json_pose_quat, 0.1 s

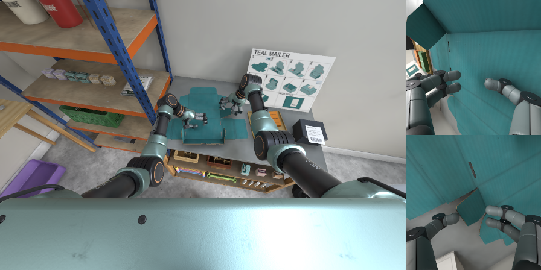R 656 -145 42, 12 28 -95, 35 88 31, 42, tips 0 -32 130, 12 28 131, -12 28 131. L 561 10 30, 2 -64 -77, 1 77 -64, 38, tips 0 27 127, 12 -28 131, -12 -28 130. Base. Head 0 60. Camera 113 0 688, 50 0 -86, 0 -100 0
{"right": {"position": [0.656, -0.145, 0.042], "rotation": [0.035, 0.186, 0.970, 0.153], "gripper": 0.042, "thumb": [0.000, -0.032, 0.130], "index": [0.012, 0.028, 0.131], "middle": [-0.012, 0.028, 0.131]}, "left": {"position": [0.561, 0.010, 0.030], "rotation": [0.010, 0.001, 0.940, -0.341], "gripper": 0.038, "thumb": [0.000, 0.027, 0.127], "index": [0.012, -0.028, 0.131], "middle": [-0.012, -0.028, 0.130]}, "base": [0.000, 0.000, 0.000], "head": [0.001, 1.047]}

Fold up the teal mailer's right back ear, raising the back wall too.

{"right": {"position": [0.657, -0.126, 0.054], "rotation": [0.039, 0.186, 0.957, 0.220], "gripper": 0.031, "thumb": [0.000, -0.020, 0.126]}, "left": {"position": [0.554, 0.000, 0.010], "rotation": [-0.003, 0.000, 0.927, -0.375], "gripper": 0.042, "thumb": [0.000, 0.031, 0.131], "index": [0.012, -0.028, 0.130]}}
